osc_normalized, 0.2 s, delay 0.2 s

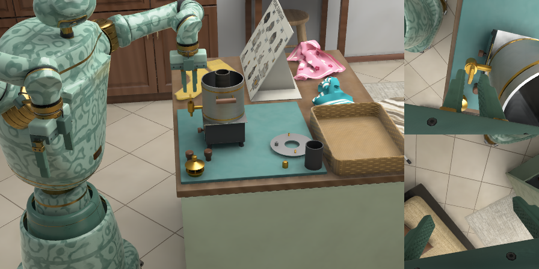R 268 -392 285, 0 0 -100, 0 100 0, 110. L 418 180 205, 0 -2 -100, 95 32 -1, 19. Base. Camera 935 -1415 1024, -25 82 -51, 96 27 -4

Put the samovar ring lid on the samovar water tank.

[0.000, 0.000, 0.000, 0.000, 0.000, 0.000, -1.00, -0.038, 0.294, 0.099, 0.000, 0.000, 0.000, 0.65, 0.000, 0.000, 0.000]
